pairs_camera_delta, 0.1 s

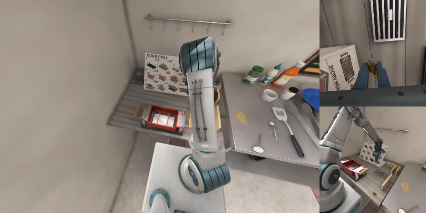R 222 -111 816, -1 57 82, -24 80 -55, 15. Base. Camera 717, 0 -57 -82

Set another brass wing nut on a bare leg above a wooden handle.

position x=-51 y=+22 z=-26 rotation rx=+0.0 ry=-6.3 rz=-9.0 grip=-15 | base forward=+0 left=+0 turn_left=+0.0
